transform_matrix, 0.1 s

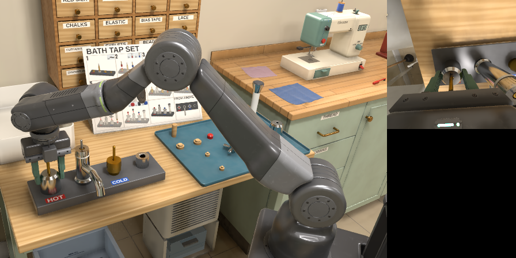R 722 55 76, 0 0 -100, -66 -75 0, 51. Camera 158 769 760, 22 -83 -51, -95 -30 9
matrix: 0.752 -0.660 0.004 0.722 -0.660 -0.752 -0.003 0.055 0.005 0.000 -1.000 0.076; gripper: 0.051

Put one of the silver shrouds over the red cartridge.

matrix: 0.752 -0.659 0.002 0.722 -0.659 -0.752 -0.004 0.055 0.004 0.001 -1.000 0.075; gripper: 0.067
